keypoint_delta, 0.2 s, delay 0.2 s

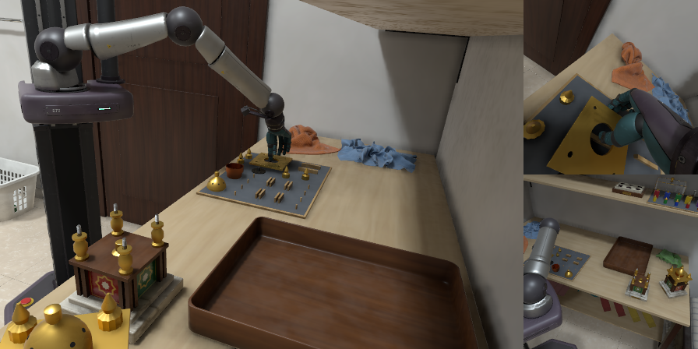R 76 434 1299, 1 100 1, 33 -1 94, 50, tips 16 20 126, 21 85 128, 4 85 125, -12 98 123, -28 93 108. Camera 472, 3 37 93, 100 -8 0

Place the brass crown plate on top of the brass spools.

R499502500513500534489501466t502526491i500471494m500474498r500500500l500473502
